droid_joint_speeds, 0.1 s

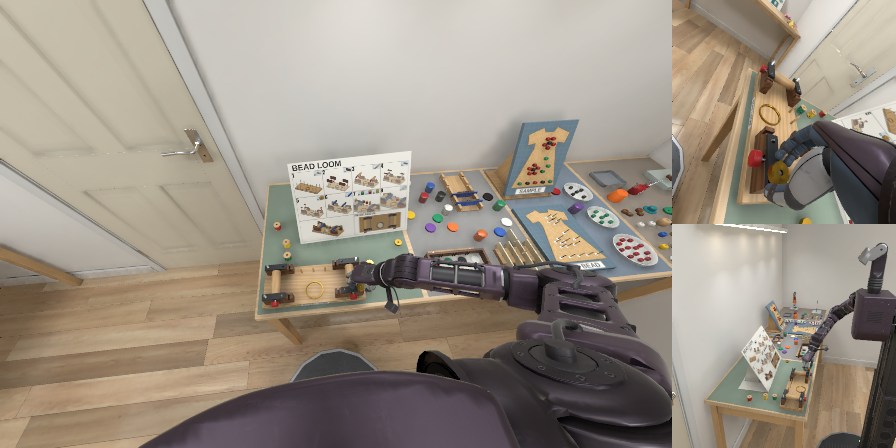R joints 32 56 -80 113 37 -32 10, 341 -117 88, 0 -1 -100, 53 85 -1, 29, tips 13 18 104, 20 60 105, 5 60 106, -8 36 47, -19 35 43. Torso joints 836. Base. Head -8 55. Camera 122 -14 747, 57 -8 -82, -14 -99 0

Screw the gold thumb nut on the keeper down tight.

[1.13, -0.19, -1.16, -0.42, 2.50, 0.20, -2.90, 0.63, 0.000, 0.000, 0.000, 0.000, 0.000, 0.000, 0.000, 0.000, 0.000, 0.000, -0.002, 0.016, -0.001, 0.003, 0.009, 0.000, 0.000, 0.000, 0.00, 0.00, 0.00]
